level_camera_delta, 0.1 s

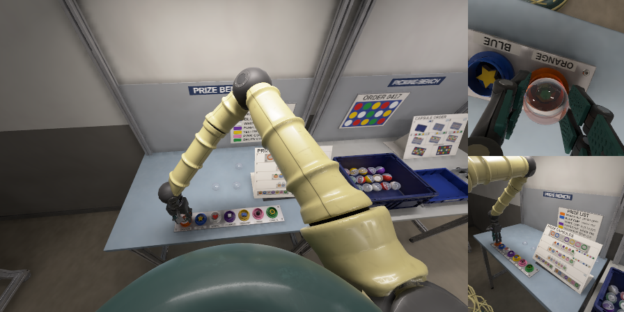R -250 770 327, 1 100 0, -100 1 -9, 46. Base. Camera 827, 0 71 70, 100 0 0

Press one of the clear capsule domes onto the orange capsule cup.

R500509500500500500490 B500500500
